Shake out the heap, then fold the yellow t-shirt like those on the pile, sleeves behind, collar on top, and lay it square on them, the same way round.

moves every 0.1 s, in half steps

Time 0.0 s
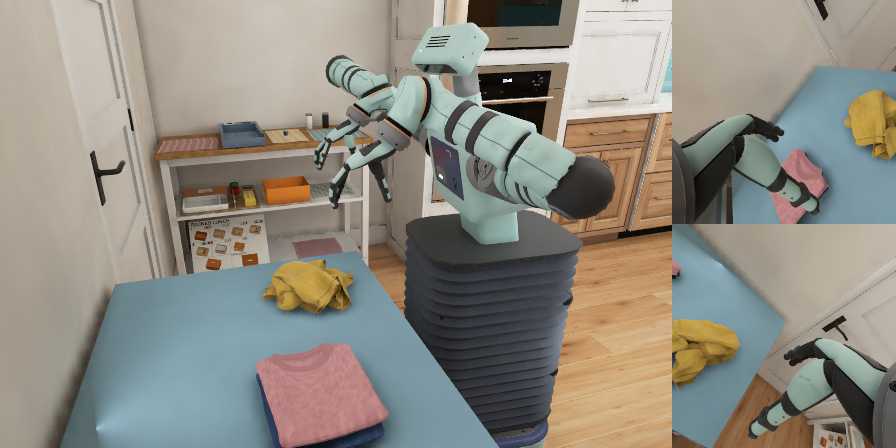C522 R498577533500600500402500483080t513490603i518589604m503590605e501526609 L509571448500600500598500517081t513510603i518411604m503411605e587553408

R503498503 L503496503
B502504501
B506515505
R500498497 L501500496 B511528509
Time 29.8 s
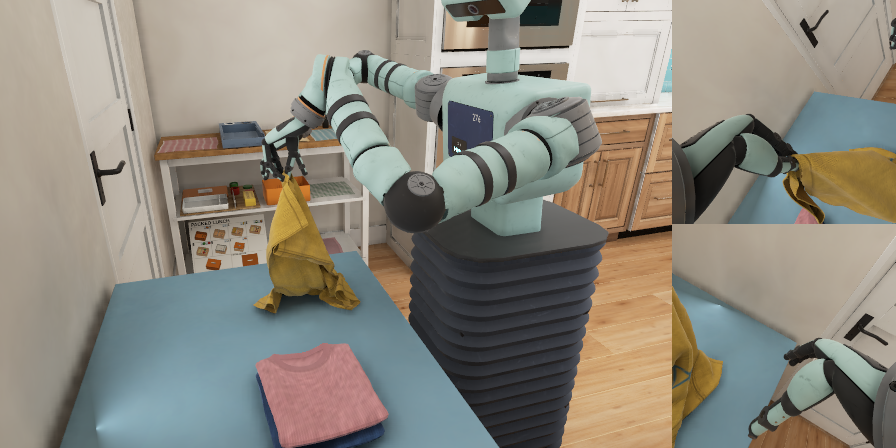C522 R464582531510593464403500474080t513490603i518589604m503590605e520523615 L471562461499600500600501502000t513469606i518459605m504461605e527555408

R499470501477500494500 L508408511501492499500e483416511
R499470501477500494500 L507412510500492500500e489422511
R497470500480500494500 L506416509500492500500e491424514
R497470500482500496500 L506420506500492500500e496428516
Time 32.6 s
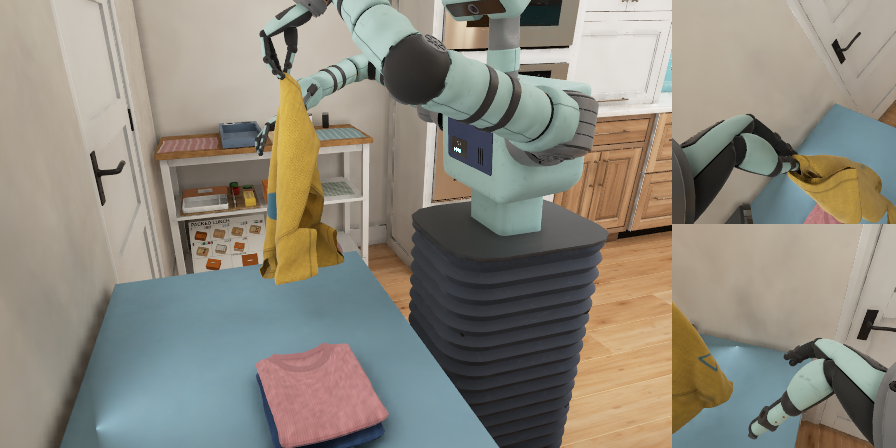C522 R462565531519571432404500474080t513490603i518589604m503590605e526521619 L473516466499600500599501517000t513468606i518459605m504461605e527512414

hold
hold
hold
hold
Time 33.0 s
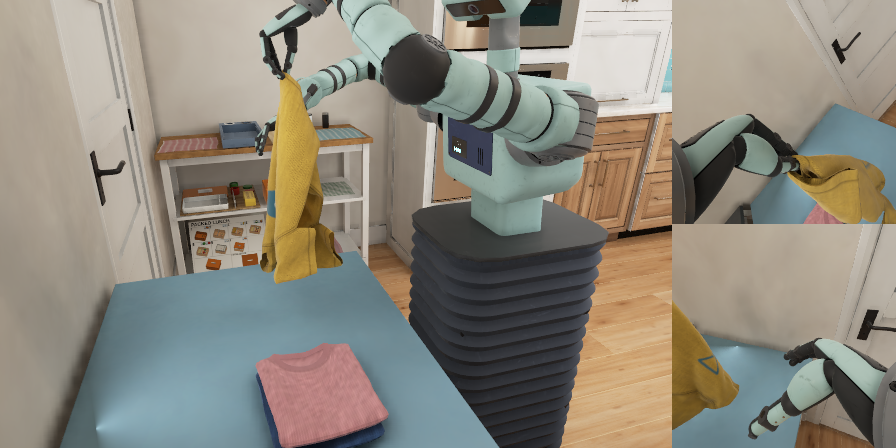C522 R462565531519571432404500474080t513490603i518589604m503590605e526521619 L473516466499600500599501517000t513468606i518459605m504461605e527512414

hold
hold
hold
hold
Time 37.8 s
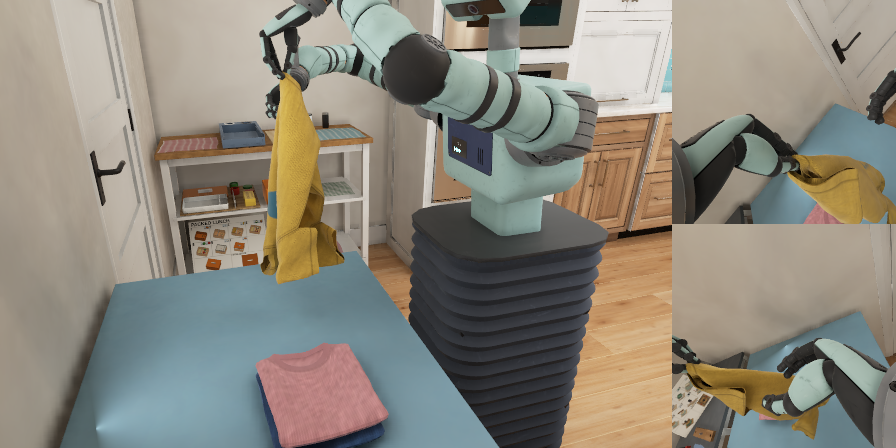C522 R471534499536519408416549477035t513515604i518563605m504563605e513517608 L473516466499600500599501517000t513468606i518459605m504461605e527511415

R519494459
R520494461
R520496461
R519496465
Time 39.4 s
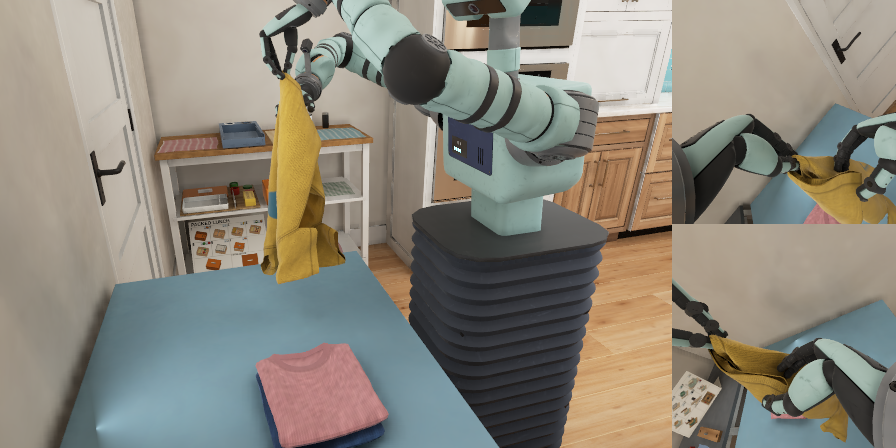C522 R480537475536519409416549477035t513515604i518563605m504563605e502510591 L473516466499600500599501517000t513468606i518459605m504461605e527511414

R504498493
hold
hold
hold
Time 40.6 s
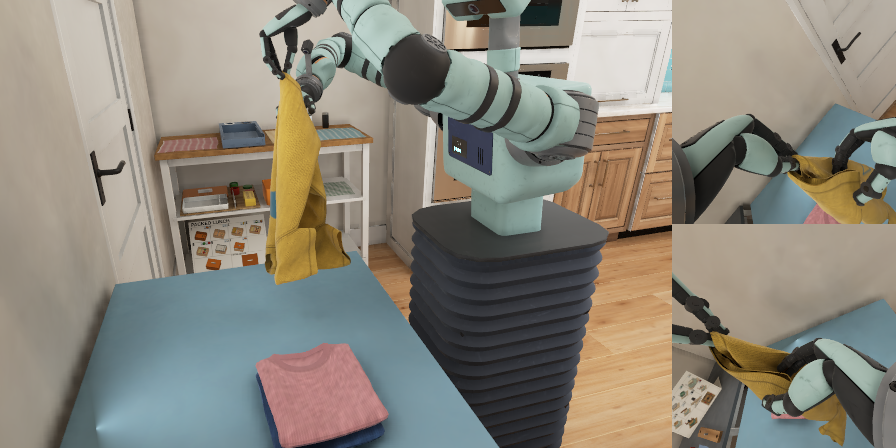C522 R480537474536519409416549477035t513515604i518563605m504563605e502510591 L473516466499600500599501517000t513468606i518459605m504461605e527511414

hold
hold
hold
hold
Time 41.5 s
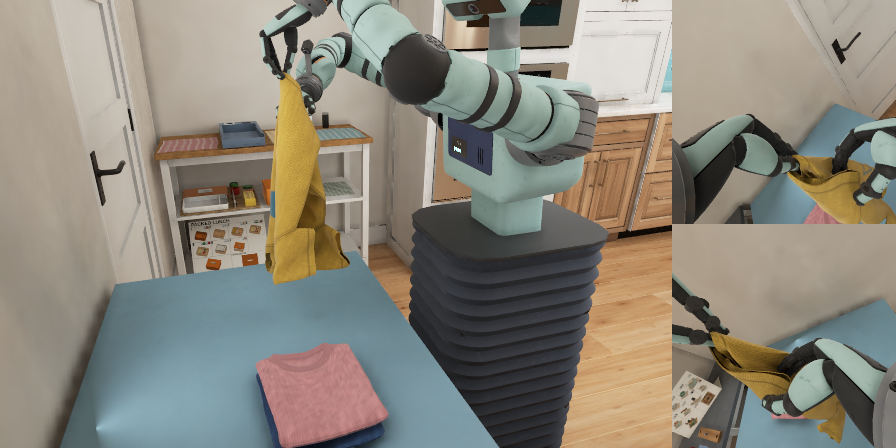C522 R480537474536519409416549477035t513515604i518563605m504563605e502510591 L473516466499600500599501517000t513468606i518459605m504461605e527511414

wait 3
Rt500502500i500498500m500498500
Rt500505500i500495500m500496500
Rt500505500i500495500m500496500
Rt500505500i500495500m500496500
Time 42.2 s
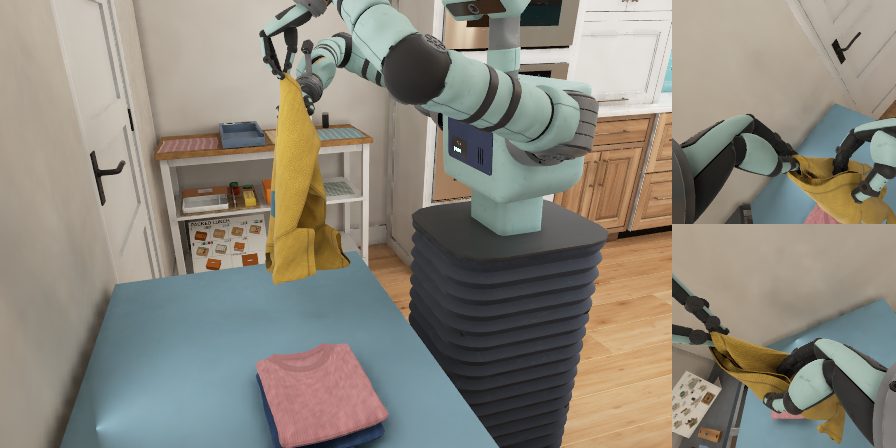C522 R480537474536519409416549477028t513519604i518559605m504560605e502510591 L473516466499600500599501517000t513468606i518459605m504461605e527511414

Rt500504500i500495500m500496500
Rt500504500i500495500m500496500
Rt500504500i500495500m500496500
Rt500504500i500495500m500496500
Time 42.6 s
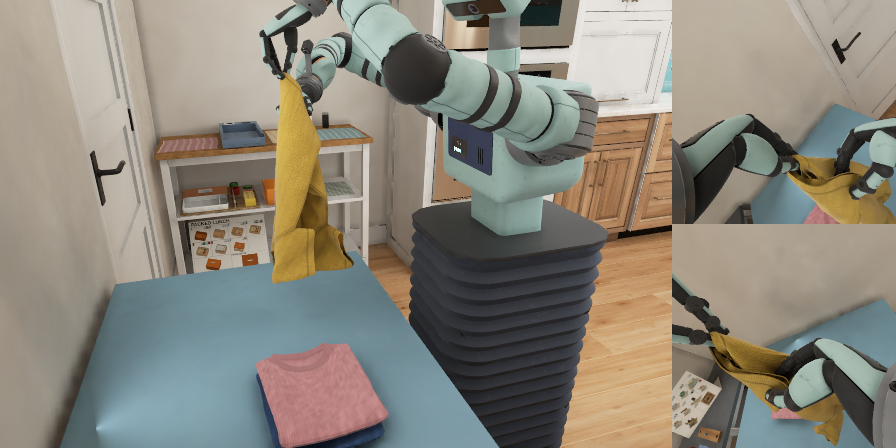C522 R480537474536519409416549477018t513524605i518553605m504555605e502510591 L473516466499600500599501517000t513468606i518459605m504461605e527511414

Rt500504500i500495500m500496500
Rt500504500i500494500m500496500
Rt500504500i500494500m500496500
Rt500505500i500494500m500495500
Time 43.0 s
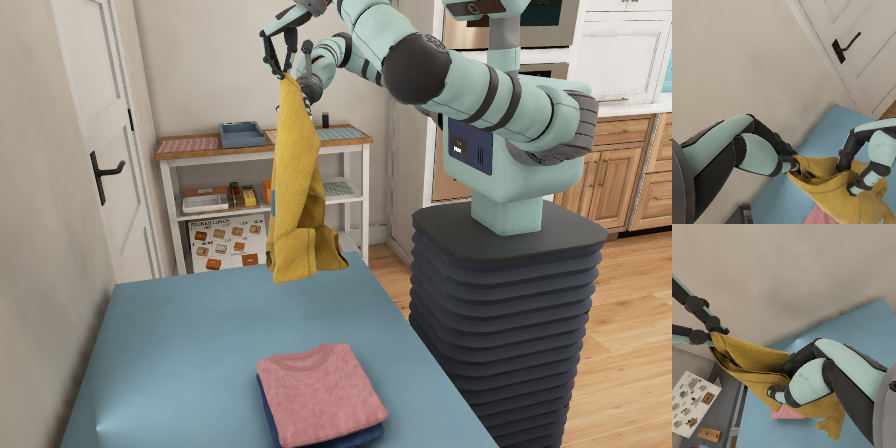C522 R480537474536519409416549477007t513528605i518547606m504550605e502510591 L473516466499600500599501517000t513468606i518459605m504461605e527511414

Rt499505500i500494499m500495500
Rt499505500i500493498m500495500
Rt500505500m500495500
Rt500507499m500495500
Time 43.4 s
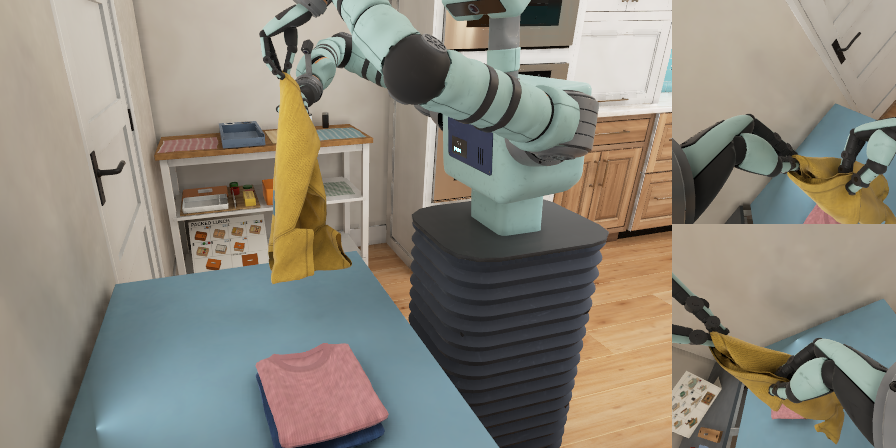C522 R480537474536519409416549477000t512531605i518543606m504545605e502510591 L473516466499600500599501517000t513468606i518459605m504461605e527511414

Rm500495500
Rt500503499i500499500m500494500
Rt501514495i499493497m500496497
Rt503525490i498485494m501493495
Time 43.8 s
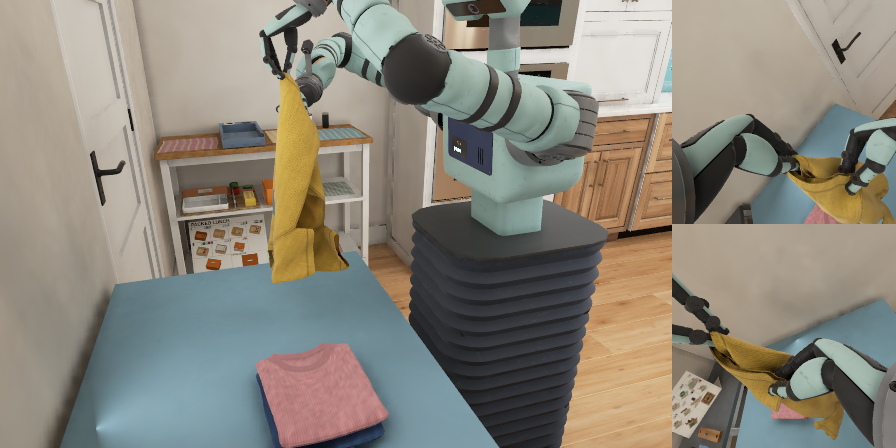C522 R480537474536519409416549477000t513532606i518543606m503542606e502510591 L473516466499600500599501517000t513468606i518459605m504461605e527511414

Rt504533483i497480489m501490493
Rt504532484
hold
hold
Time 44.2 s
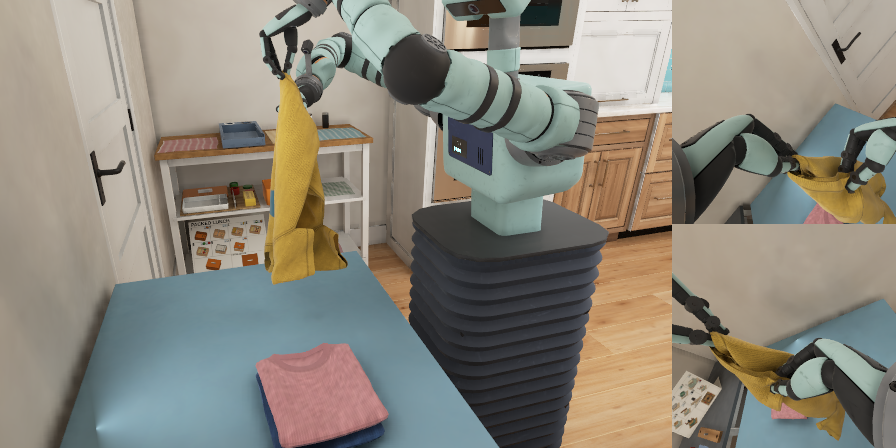C522 R480537474536519408416549477000t512534605i518543605m504543606e502510591 L473516466499600500599501517000t513468606i518459605m504461605e527511414

Ri497480490
hold
hold
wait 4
Lt503468484
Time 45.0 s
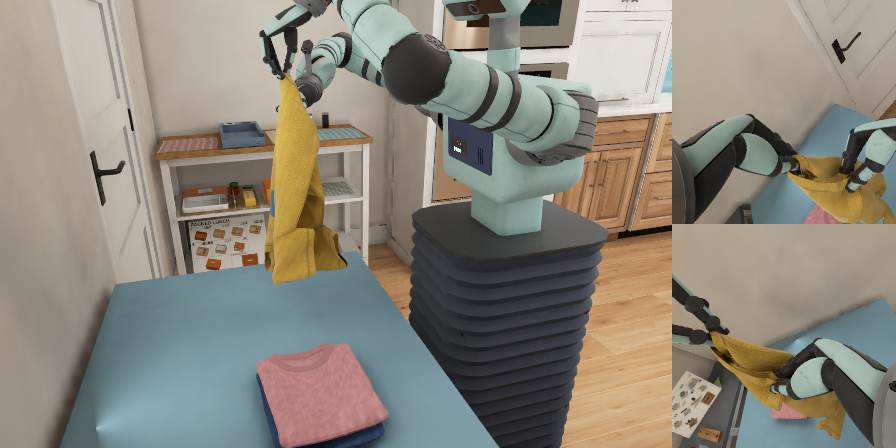C522 R480537474536519409416549477000t512534605i518541605m504543606e502510591 L473516466499600500599501517000t513468606i518459605m504461605e527511414

Lt502477489i498513493m500502497
Lt500499498i500493501m499485501
Lt499520499i500478501m499469502
Lt500525500i500476501m499474501
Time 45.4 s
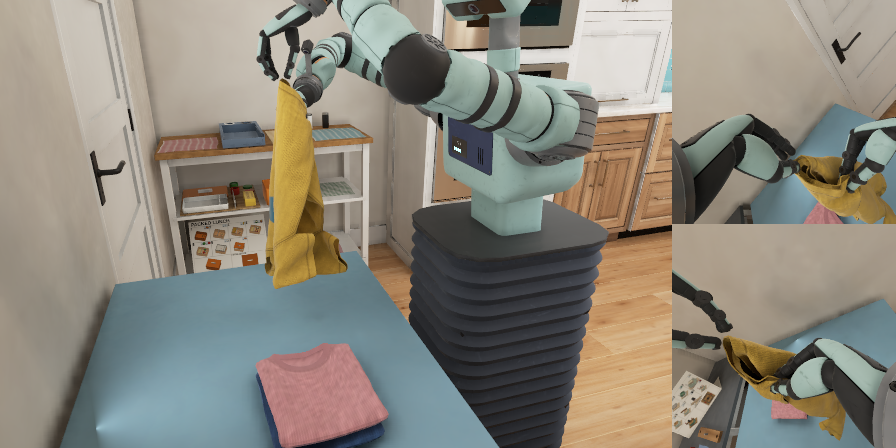C522 R480537474536519409416549477000t512534605i518541605m504543606e502510591 L473516466499600500599501517021t513477605i518445607m503440607e527511414

Lt500523500i499482499m500486499
Lt500511499i500488498m500493498
Lt500503499i500494499
hold
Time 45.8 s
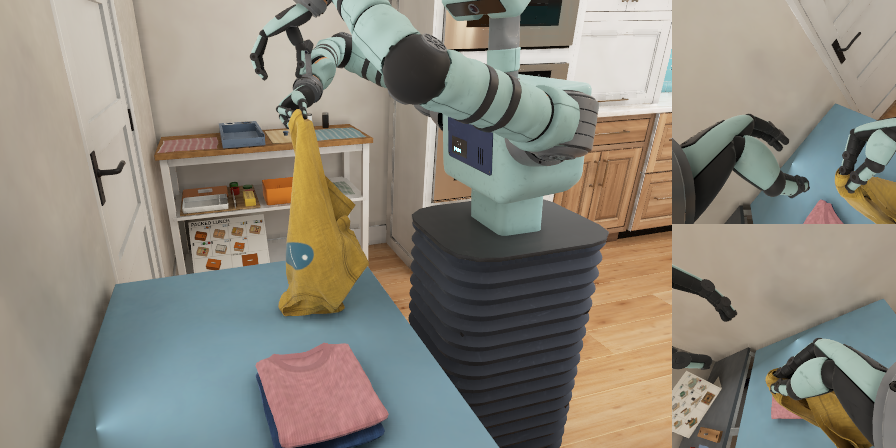C522 R480537474536519409416549477000t512534605i518541605m504543606e502510591 L473516466499600500599501517050t513492604i518430605m503430605e527511415

hold
hold
hold
hold
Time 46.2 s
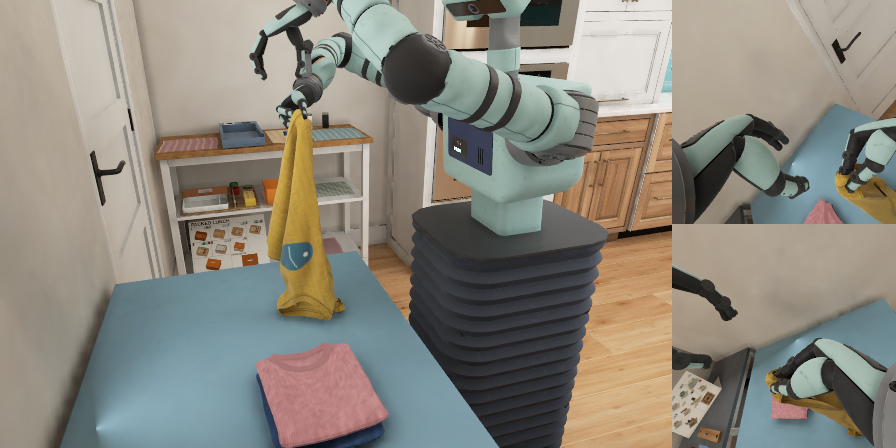C522 R480537474536519409416549477000t512535605i518541605m504543606e502510591 L473516466499600500599501517050t513492604i518430605m503429605e527511415

hold
hold
R503496500 L504484493506500500500
R503496503 L504468482510500502500
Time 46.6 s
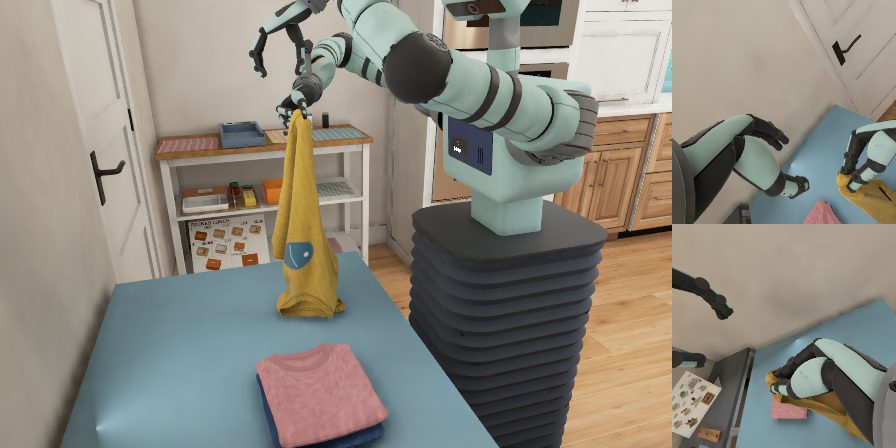C522 R480537475536519408416549477000t512535605i518541605m504543606e502510591 L473513465499600503599500517050t513492604i518430605m503429605e527511414

R503494506 L507466465510500502500
R503492509 L508470451510500502500
R501488510507496507500 L506478446511498503500
R500484511514494517500 L508490451514498503500e509526466
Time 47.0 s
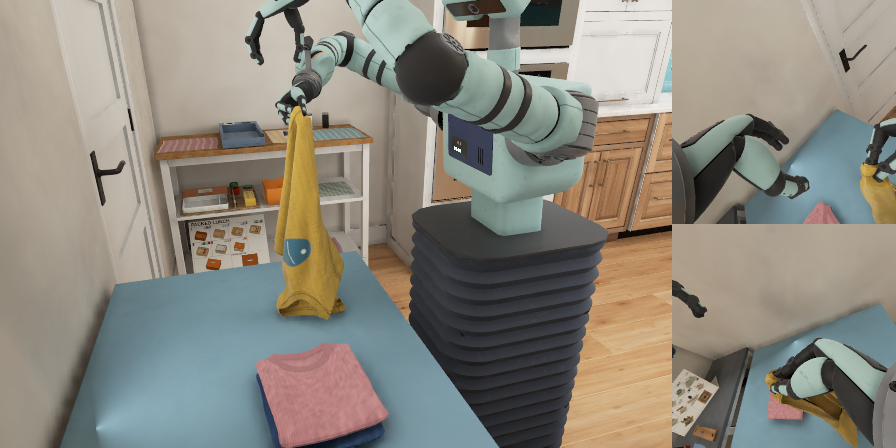C522 R479535477536524410414546478000t512535605i518541605m504543606e503510593 L474508455498599512598500518050t513492604i518430605m503429605e530511408

R498476513517492523500 L509502452518498504500e509540460
R496470516520490526500 L509508452521496504500e512540455
R494462517521490527500 L510512451520496503500e516546456
R494456517520492526500e510478496 L510516451518498504500
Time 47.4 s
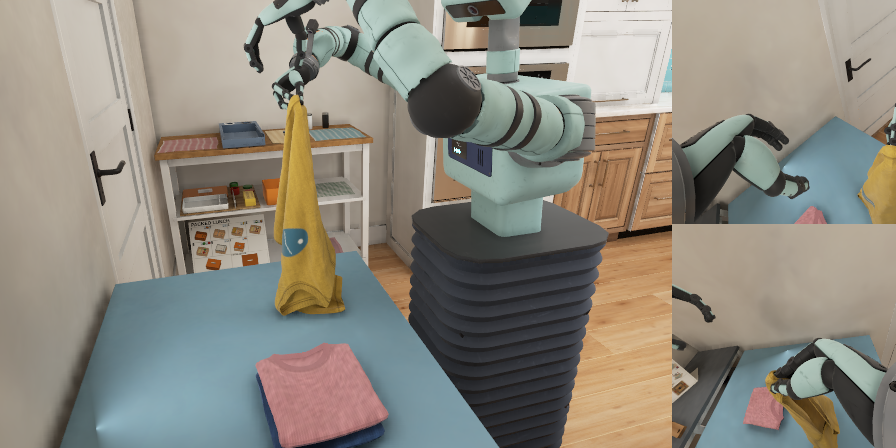C522 R478530481536544418408533477000t512535605i518541605m504543606e506506593 L475511445494596527598500520050t513492604i518430605m503429605e534520398

R491450520517492523500e513474499 L508520453517498503500
R491448523518492521500 L509524458517496503500
R491452523520492523500 L509532466518496504500
R488450523521492524500 L506532472520498506500
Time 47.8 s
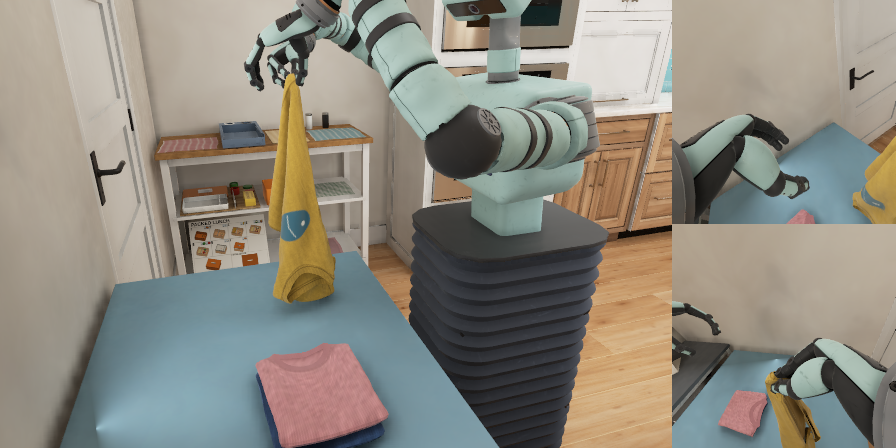C522 R475520485532559426405521476000t512535605i518541605m504543606e509500593 L476516437491592538597501522050t513492604i518430605m503429605e538531390

R488452525525494523500 L504536476521498504500
R490456524527496521500 L506540480524498504500e514576486
R490458524527496519500 L507544485525498506500
R490460524525496517500 L506550486525498506500
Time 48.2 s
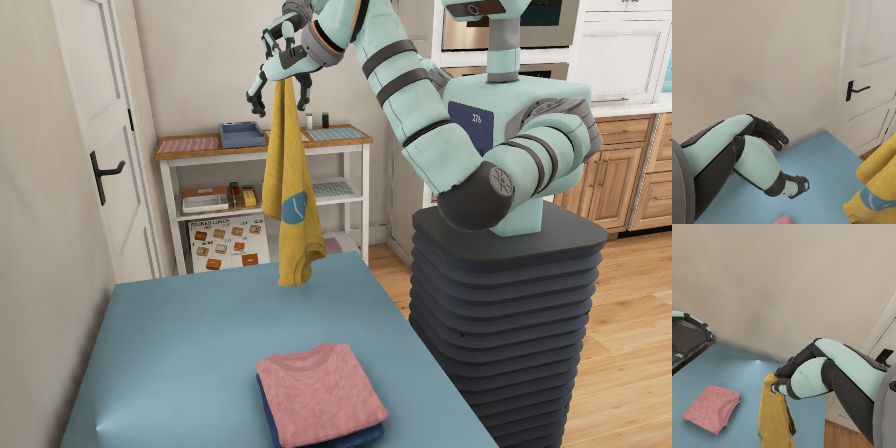C522 R472511492524578443404510475000t512535605i518542605m504543606e511494591 L476527433485582556597501524050t513492604i518430605m503429605e542547386

R491462523524498516500 L506550489523498506500
R493464521524498516500 L504550490520498506500e520578506
R493468521522498514500 L504548493518500504500e518576513
R491470520520498514500 L504548496517500503500e518570516
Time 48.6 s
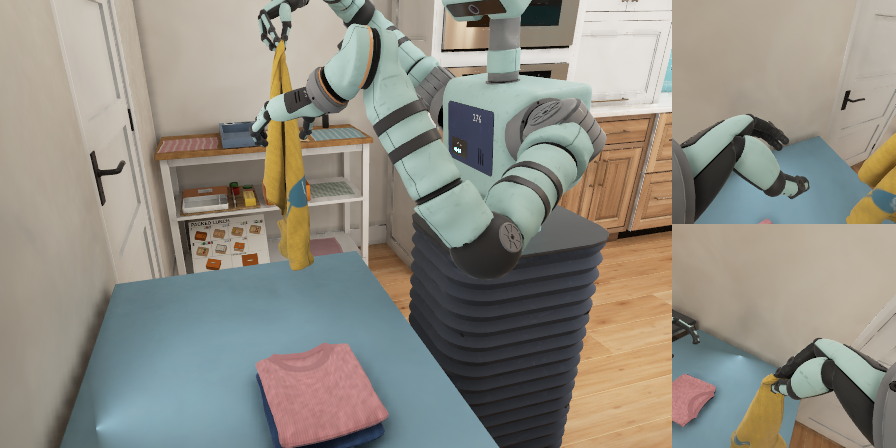C522 R469504497515589458403504474000t512535605i518542605m504543606e514489587 L477538431482571568597501525050t513492604i518430605m503429605e547565386

R491472520518498513500 L503546497517498503500
R493474518517500511500 L501542499516498504500
R496482513511500509500 L503526500508500503500
L503508500503500500500
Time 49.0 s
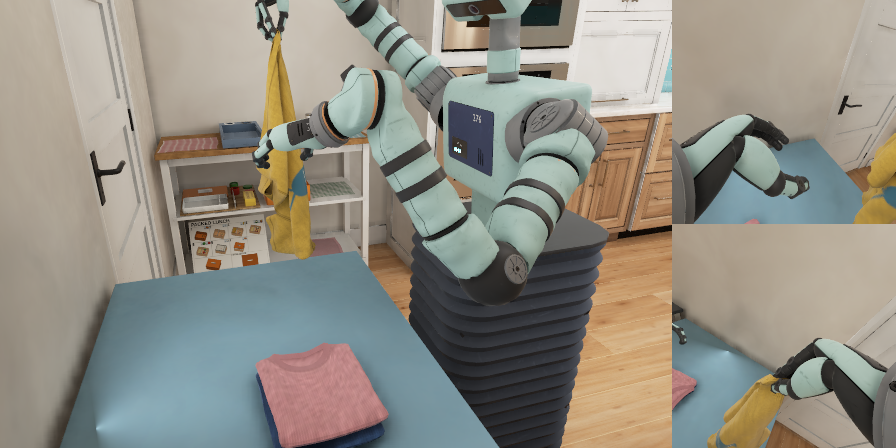C522 R467500500509594467403500474000t512535605i518542605m504543606e516485585 L477546430480564574597500526050t513492604i518430605m503429605e552576389

hold
hold
hold
hold
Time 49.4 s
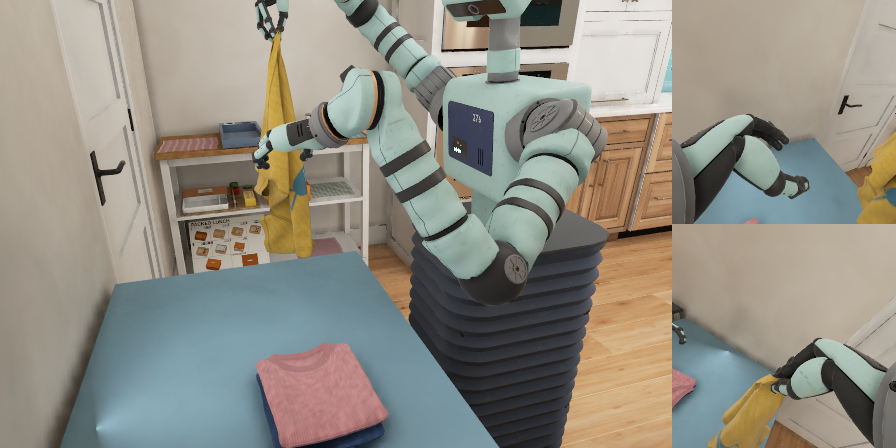C522 R467500501509594467403500474000t512535605i518542605m504543606e516485585 L477546430480564574597500526050t513492604i518430605m503429605e552577389

R503498503 L501496504
hold
hold
hold
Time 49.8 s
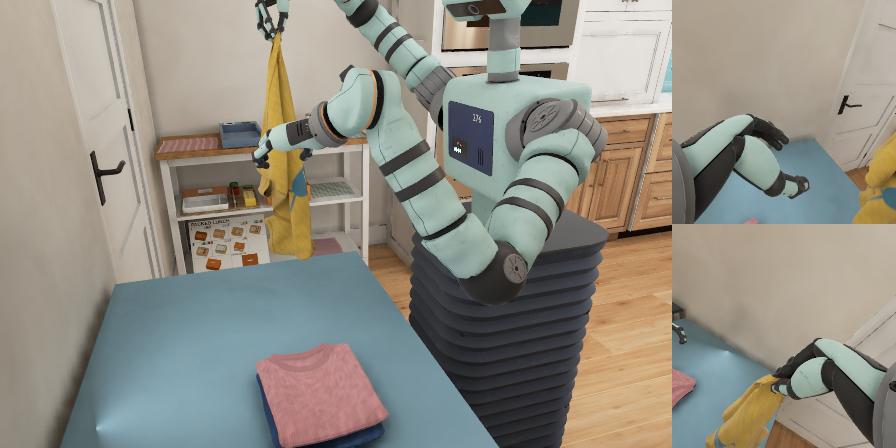C522 R467500501509594467403500474000t512535605i518542605m504543606e516485585 L477546431480564574597500526050t513492604i518430605m503429605e552576389

L501498501
hold
hold
hold
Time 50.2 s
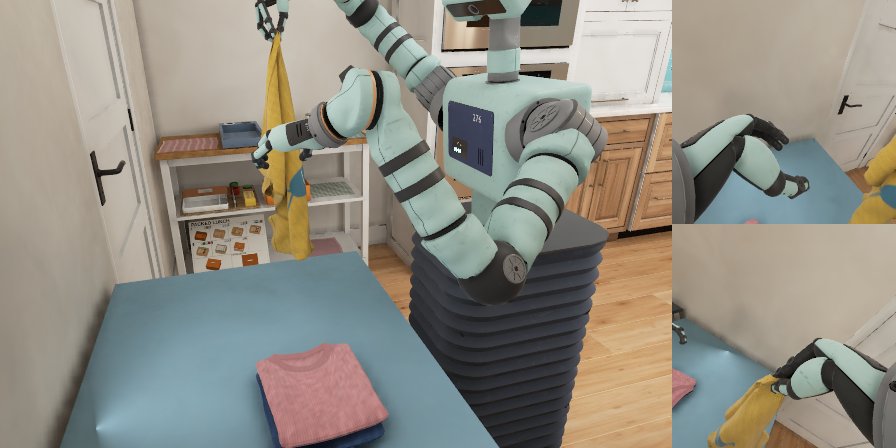C522 R467500501509594467403500474000t512535605i518542605m504543606e516485585 L477546431480564574597500526050t513492604i518430605m503429605e552577389

hold
hold
hold
hold
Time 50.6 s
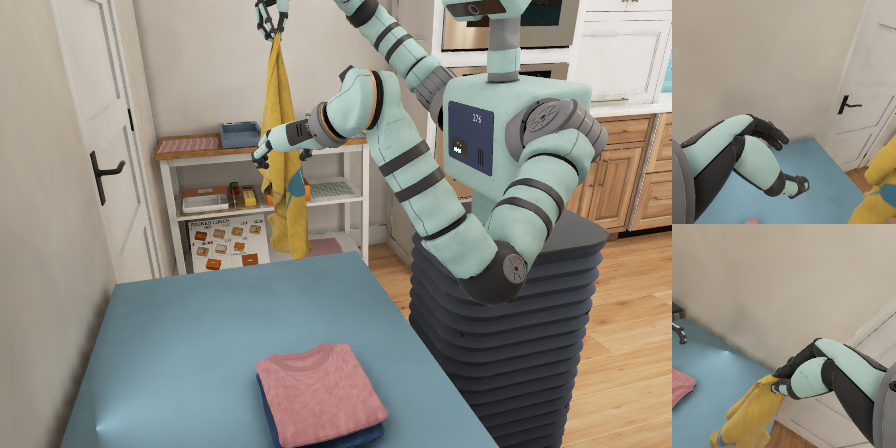C522 R467500501509594467403500474000t512535605i518542605m504543606e516485585 L477546431480564574597500526050t513492604i518430605m503429605e552577389

hold
hold
hold
hold
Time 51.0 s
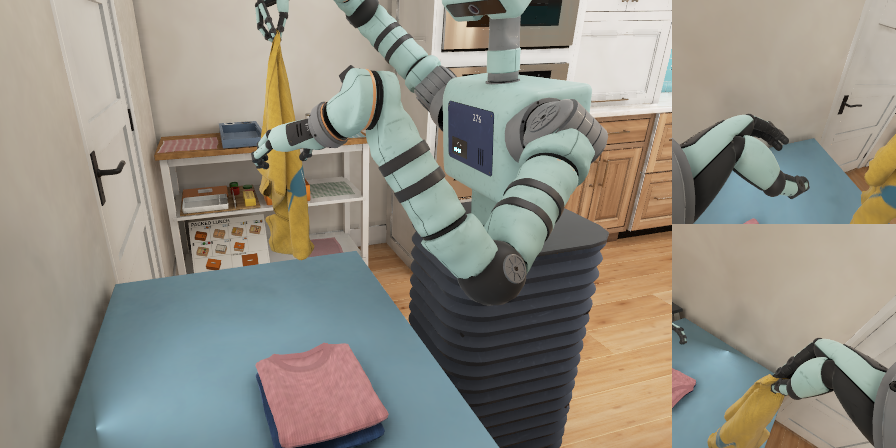C522 R467500501509594467403500474000t512535605i518542605m504543606e516485585 L477546431480564574597500526050t513492604i518430605m503429605e552577389

hold
hold
hold
hold
hold
